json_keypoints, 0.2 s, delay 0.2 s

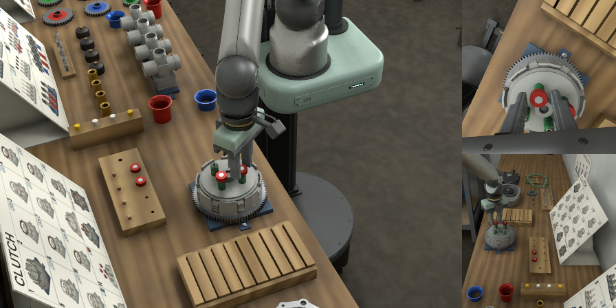R 395 -294 109, 0 0 -100, 58 -82 0, 31. Base. Camera 1284 -608 1024, -69 23 -68, 36 93 -5
{"arm": {"points": [395.2, -293.4, 228.5, 380.3, -272.8, 108.5, 409.5, -314.2, 108.5]}, "base": [0.0, 0.0, 0.000]}

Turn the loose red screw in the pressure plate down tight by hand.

{"arm": {"points": [395.4, -293.6, 228.6, 369.5, -292.8, 108.7, 420.2, -293.6, 108.5]}, "base": [0.2, 0.0, 0.000]}
